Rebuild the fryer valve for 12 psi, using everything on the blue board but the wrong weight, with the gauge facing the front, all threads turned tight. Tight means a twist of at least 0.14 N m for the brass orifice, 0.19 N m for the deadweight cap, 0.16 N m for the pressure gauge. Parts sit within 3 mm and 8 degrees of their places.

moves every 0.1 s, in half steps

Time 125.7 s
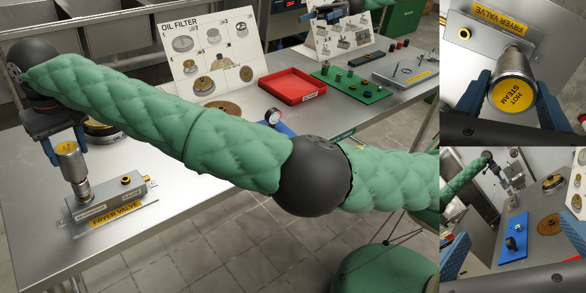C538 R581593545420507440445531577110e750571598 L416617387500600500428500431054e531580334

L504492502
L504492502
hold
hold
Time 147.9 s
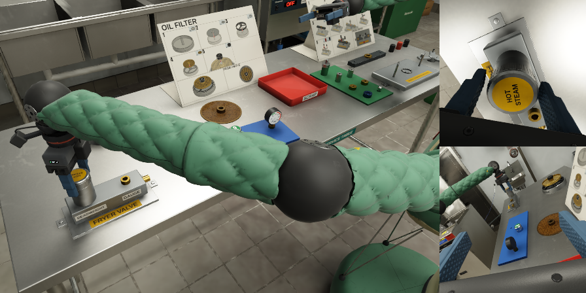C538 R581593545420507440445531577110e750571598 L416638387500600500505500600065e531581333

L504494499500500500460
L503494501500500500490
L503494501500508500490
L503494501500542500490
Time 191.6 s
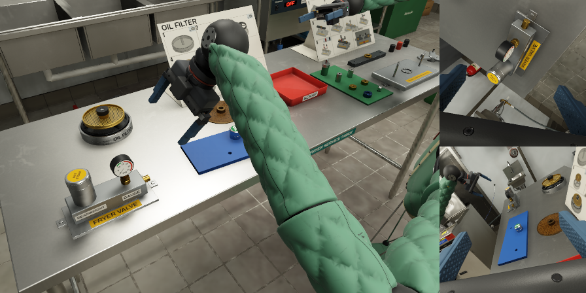C538 R581593545420507440445531577110e749570598 L469602400443582504557544431110e551605292

hold
hold
hold
hold
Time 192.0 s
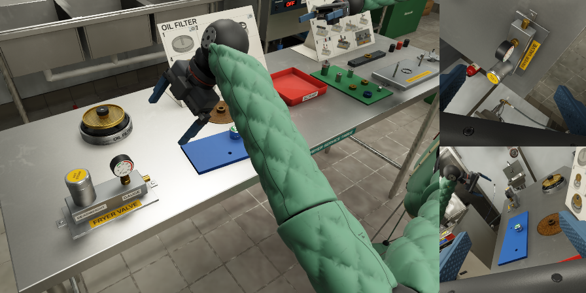C538 R581593545420507440445531577110e749570598 L469602399443582504557544431110e551605292

hold
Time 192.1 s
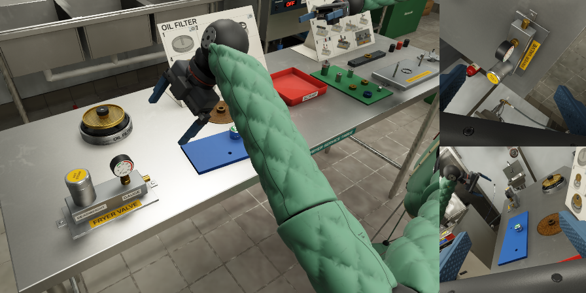C538 R581593545420507440445531577110e749570598 L469602400443582504557544430110e551605292

hold
L503496501
done
